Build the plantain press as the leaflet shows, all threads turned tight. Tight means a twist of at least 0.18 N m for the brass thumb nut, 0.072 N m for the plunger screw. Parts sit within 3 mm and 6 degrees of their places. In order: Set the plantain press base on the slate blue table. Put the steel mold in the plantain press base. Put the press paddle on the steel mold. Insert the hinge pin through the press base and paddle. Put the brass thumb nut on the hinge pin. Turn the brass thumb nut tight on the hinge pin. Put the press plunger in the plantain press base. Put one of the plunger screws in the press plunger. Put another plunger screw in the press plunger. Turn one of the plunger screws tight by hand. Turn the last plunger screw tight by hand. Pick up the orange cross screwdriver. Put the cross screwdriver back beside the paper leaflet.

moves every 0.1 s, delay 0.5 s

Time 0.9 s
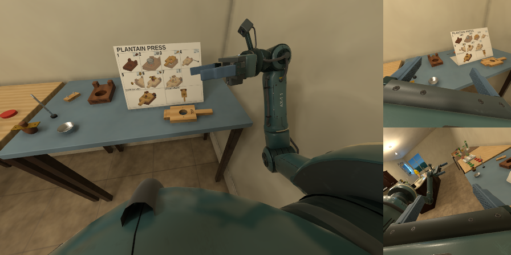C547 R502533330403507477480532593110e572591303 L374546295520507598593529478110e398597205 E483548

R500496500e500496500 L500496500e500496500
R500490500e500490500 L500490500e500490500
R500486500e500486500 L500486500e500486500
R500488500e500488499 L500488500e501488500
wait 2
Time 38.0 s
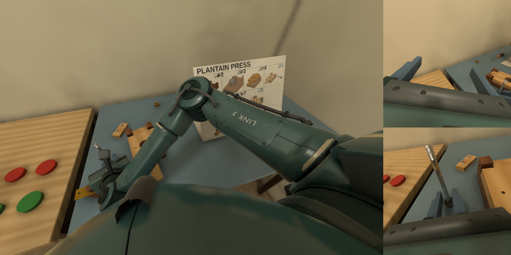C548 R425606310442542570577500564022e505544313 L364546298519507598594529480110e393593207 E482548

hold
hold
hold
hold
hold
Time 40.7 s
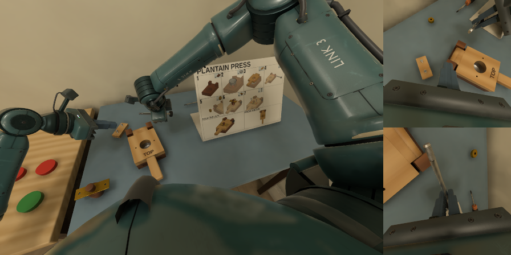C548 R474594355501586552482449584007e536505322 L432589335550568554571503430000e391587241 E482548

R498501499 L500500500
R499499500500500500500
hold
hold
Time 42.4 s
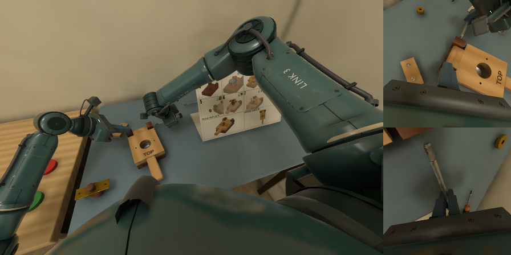C548 R482607363519582554457457580007e534520326 L438599338553570549568500427000e395590244 E482548

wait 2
R499500500
R497500499
R495500498500499500500
R494500498
R494501498
R494501498
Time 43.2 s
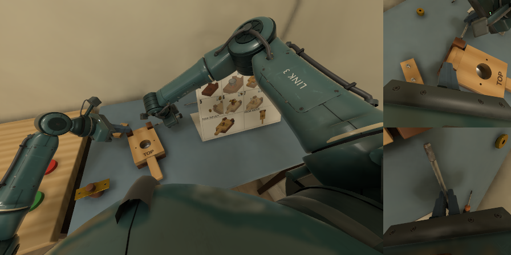C548 R482607363519582554457457580007e534521326 L438599338553569549568500427000e395590244 E482548

R494500498
R495500497
R495501497
R495501498
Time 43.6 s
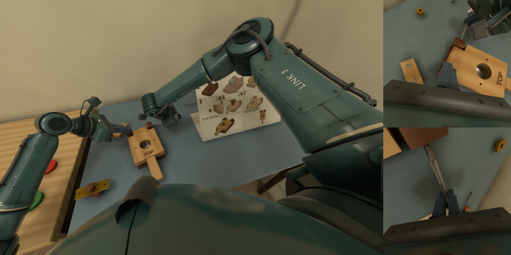C548 R480607362518582554456457579007e533521326 L438599338553569549568500427000e395590244 E482548

R494500498
R494500497
R494500497
R495500498
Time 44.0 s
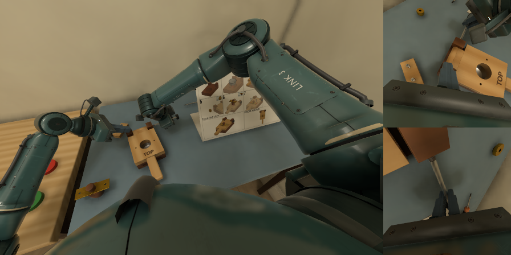C548 R478607361518582554456457579007e531521325 L438599338553569549568500427000e395590244 E482548

R495500498
R495501498
R494501498
R494500498
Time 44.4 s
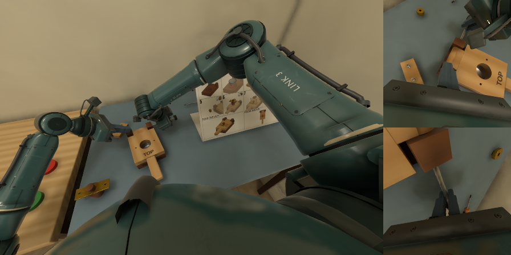C548 R476607359518582554456457579007e529522325 L438599338553569549568500427000e395590244 E482548

R496500498
hold
hold
hold
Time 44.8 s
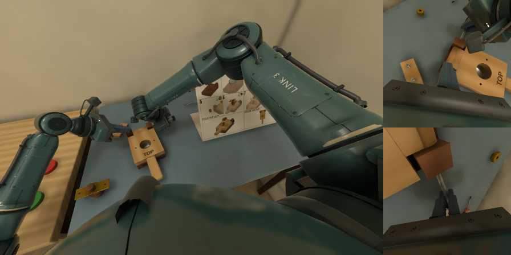C548 R474607358518582554456457579007e527522324 L438599338553569549568500427000e395590244 E482548

hold
hold
R500500502
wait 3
R493501497
R486501493
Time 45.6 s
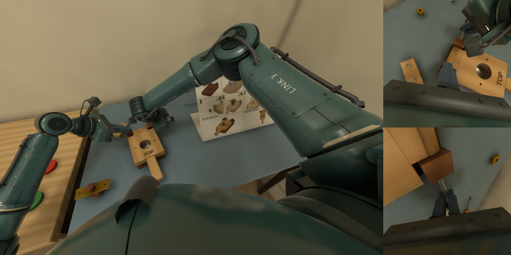C548 R472607358518582554456457579007e526522324 L438599338553569549568500427000e395590244 E482548

R483501491
R486500493500500499519
R492500496
R497501499
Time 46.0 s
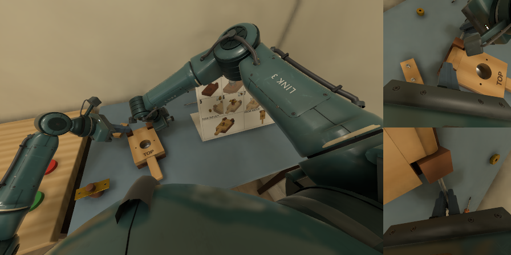C548 R473607358518582554456457579007e526522324 L438599338553569549568500427000e395590244 E482548

hold
R500501501499500501503
R503501502496497506500
R506501504493494512506
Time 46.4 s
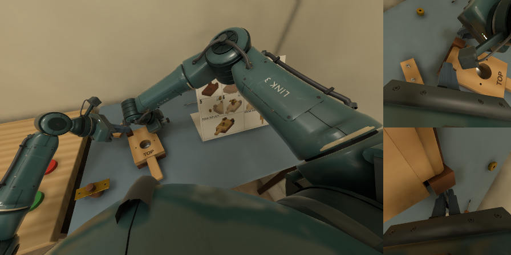C548 R466607355519582554456458579016e520524322 L438599338553569549568500427000e395590244 E482548

R511500507490491518500
R512500508488488522505
R512499507487488523500
R511499505488489520500
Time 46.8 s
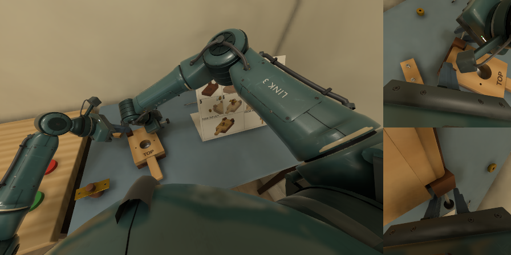C548 R466607355517583553456458579029e523524323 L438599338553569549568500427000e395590244 E482548

R509498505491491516500
R506499503494494511500
hold
R500501501499499501503
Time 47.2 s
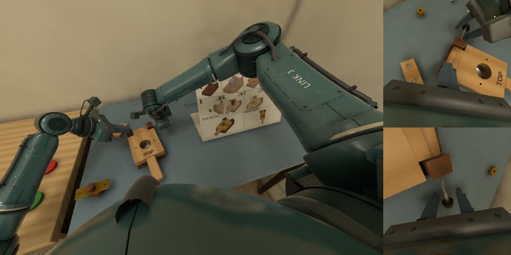C548 R470607357491590543456458579040e541522328 L438599338553569549568500427000e395590244 E482548

hold
hold
hold
R500500501500501500503
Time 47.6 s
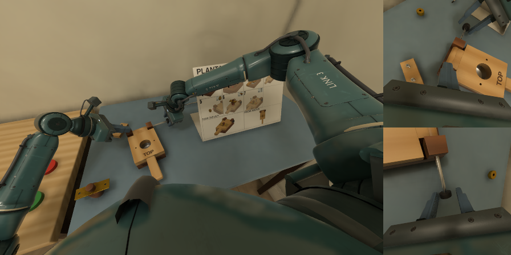C548 R474606358465589529456457579040e560526329 L438599338553569549568500427000e395590244 E482548

R500500500500500500503
R500500500500500500500
hold
hold
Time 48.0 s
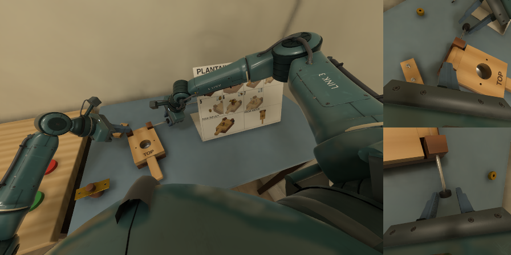C548 R474606358464589527456458579040e561527329 L438599338553569549568500427000e395590244 E482548

hold
hold
R502506503500500500490
R504510504499500500478
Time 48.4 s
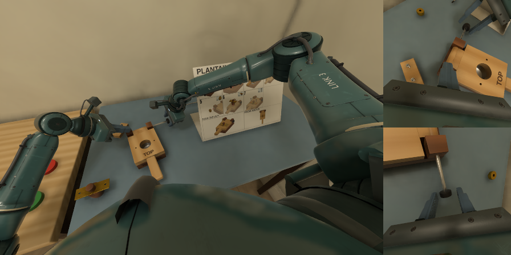C548 R474606358464589528457457579043e561527329 L438599338553569549568500427000e395590244 E482548

R504508503
hold
hold
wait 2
R498501500
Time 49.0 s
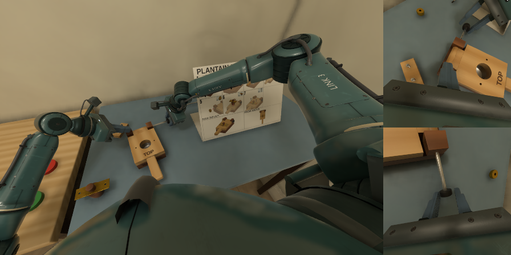C548 R475608359464589527457458580029e561528329 L438599338553569549568500427000e395590244 E482548

R496501499e495496500
R494501498e494496500
R494500498
R494500498
R494500498
R494500498
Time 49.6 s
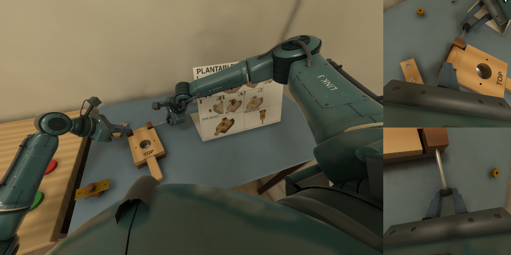C548 R475608359464589527457458580025e562528329 L438599338553569549568500427000e395590244 E482548

R494500497
R494500497500500500500
R494500498
R495500499
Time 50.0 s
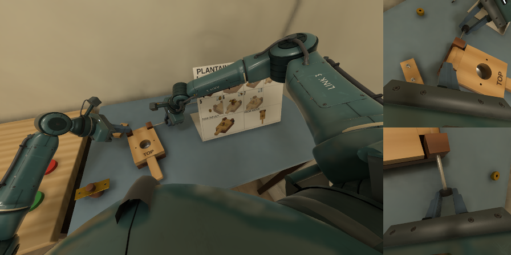C548 R473608358464589527456458580025e559527330 L438599338553569549568500427000e395590244 E482548

R496501499
R496501499
R496501498
R496501498
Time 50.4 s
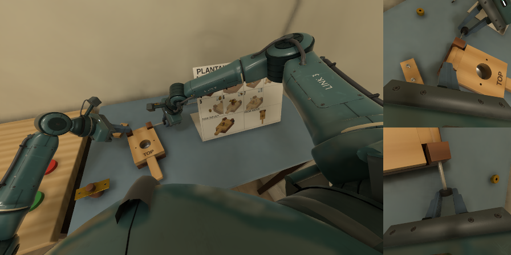C548 R470608357464589527456458580025e557527330 L438599338553569549568500427000e395590244 E482548

R497501498
R497501499
R496501499
R496501499
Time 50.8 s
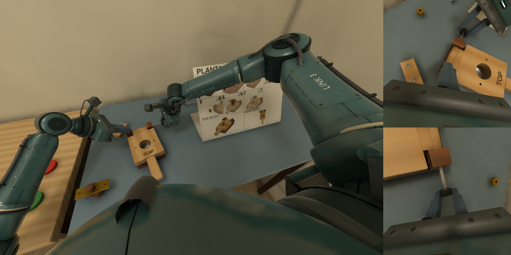C548 R469608356464589527456458579025e555527330 L438599338553569549568500427000e395590244 E482548

R496501499
R497501499
R496501499
R496501499
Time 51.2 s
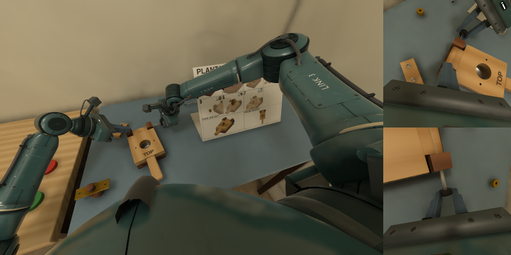C548 R468608355464589527457458580025e554527330 L438599338553569549568500427000e395590244 E482548

R496501498
R496502498
R495502498
R495502498
